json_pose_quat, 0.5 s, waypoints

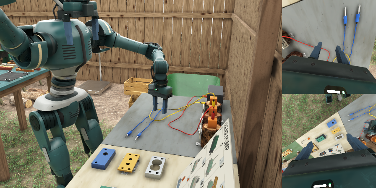R 371 -198 501, 0 0 -100, 0 100 0, 110. L 479 155 128, 1 -1 -100, -99 17 -1, 46. Base. Camera 1039 -828 626, -53 78 -35, 83 56 -1
{"right": {"position": [0.371, -0.198, 0.501], "rotation": [0.000, 0.000, -1.000, 0.000], "gripper": 0.110}, "left": {"position": [0.479, 0.155, 0.128], "rotation": [0.001, 0.645, -0.764, 0.009], "gripper": 0.046}, "base": [0.000, 0.000, 0.000]}

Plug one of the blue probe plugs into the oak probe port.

{"left": {"position": [0.395, 0.094, 0.096], "rotation": [0.172, 0.724, -0.639, 0.196]}}
